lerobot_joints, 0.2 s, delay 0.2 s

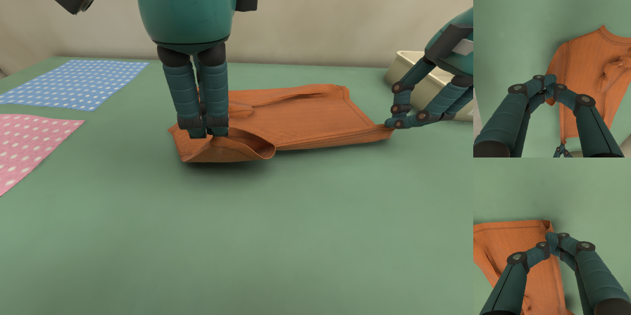R joints 80 74 -88 113 -98 65 53, 426 -276 59, 8 1 -100, -99 -8 -8, 0, tips 0 0 143, 12 -2 144, -12 1 145. L joints 105 40 -95 120 -94 69 106, 344 30 114, 10 1 -100, 99 7 10, 0, tips 0 -2 144, 12 -1 146, -12 0 145. Torso joints 482. Base. Head 0 49. Camera 186 0 234, 66 0 -75, 0 -100 0
{"right_j1.pos": 80.3, "right_j2.pos": 74.4, "right_j3.pos": -87.6, "right_j4.pos": 112.9, "right_j5.pos": -98.3, "right_j6.pos": 64.9, "right_j7.pos": 53.5, "right_grip.pos": 0, "right_thumb_x.pos": 0.0, "right_thumb_y.pos": 0.2, "right_thumb_z.pos": 142.9, "right_index_x.pos": 11.5, "right_index_y.pos": -2.2, "right_index_z.pos": 143.6, "right_middle_x.pos": -11.5, "right_middle_y.pos": 0.6, "right_middle_z.pos": 144.6, "left_j1.pos": 105.4, "left_j2.pos": 39.9, "left_j3.pos": -95.4, "left_j4.pos": 120.1, "left_j5.pos": -93.9, "left_j6.pos": 69.1, "left_j7.pos": 105.8, "left_grip.pos": 0, "left_thumb_x.pos": 0.0, "left_thumb_y.pos": -1.5, "left_thumb_z.pos": 143.6, "left_index_x.pos": 11.5, "left_index_y.pos": -1.3, "left_index_z.pos": 145.8, "left_middle_x.pos": -11.5, "left_middle_y.pos": 0.0, "left_middle_z.pos": 145.4, "t1.pos": 481.9, "forward.pos": 0.0, "left.pos": 0.0, "turn_left.pos": 0.0, "pan.pos": 0.1, "tilt.pos": 48.8}

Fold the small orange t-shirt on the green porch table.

{"right_j1.pos": 81.7, "right_j2.pos": 72.0, "right_j3.pos": -86.9, "right_j4.pos": 107.8, "right_j5.pos": -94.4, "right_j6.pos": 67.4, "right_j7.pos": 49.9, "right_grip.pos": 0, "right_thumb_x.pos": 0.0, "right_thumb_y.pos": 14.7, "right_thumb_z.pos": 133.5, "right_index_x.pos": 11.5, "right_index_y.pos": -10.7, "right_index_z.pos": 138.6, "right_middle_x.pos": -11.5, "right_middle_y.pos": -11.2, "right_middle_z.pos": 138.5, "left_j1.pos": 106.9, "left_j2.pos": 41.5, "left_j3.pos": -94.5, "left_j4.pos": 113.5, "left_j5.pos": -88.9, "left_j6.pos": 69.7, "left_j7.pos": 96.9, "left_grip.pos": 0, "left_thumb_x.pos": 0.0, "left_thumb_y.pos": -18.9, "left_thumb_z.pos": 132.9, "left_index_x.pos": 11.5, "left_index_y.pos": 13.1, "left_index_z.pos": 138.1, "left_middle_x.pos": -11.5, "left_middle_y.pos": 13.7, "left_middle_z.pos": 138.0, "t1.pos": 482.5, "forward.pos": -0.1, "left.pos": 0.0, "turn_left.pos": 0.0, "pan.pos": 0.0, "tilt.pos": 48.7}
